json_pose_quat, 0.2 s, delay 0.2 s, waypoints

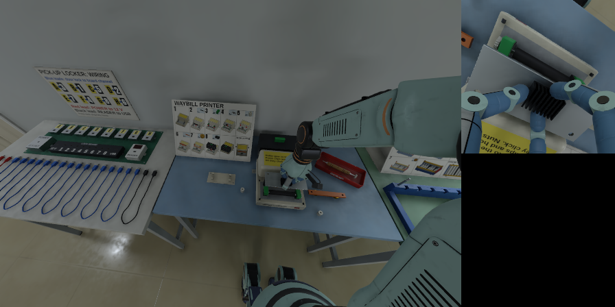R 367 18 150, 0 0 -100, 1 100 0, 27, tips 0 -20 146, 21 12 146, -18 10 146. Base. Camera 50 217 692, 63 6 -78, 9 -100 0
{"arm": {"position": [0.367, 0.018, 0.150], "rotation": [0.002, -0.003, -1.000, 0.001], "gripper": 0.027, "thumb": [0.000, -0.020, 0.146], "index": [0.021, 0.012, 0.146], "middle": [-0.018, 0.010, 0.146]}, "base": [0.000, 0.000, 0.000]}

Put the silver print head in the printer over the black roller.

{"arm": {"position": [0.368, 0.016, 0.141], "rotation": [0.001, -0.007, -1.000, 0.002], "gripper": 0.013, "thumb": [0.000, -0.013, 0.143], "index": [0.005, 0.005, 0.139], "middle": [-0.003, 0.006, 0.139]}, "base": [-0.001, 0.000, 0.000]}
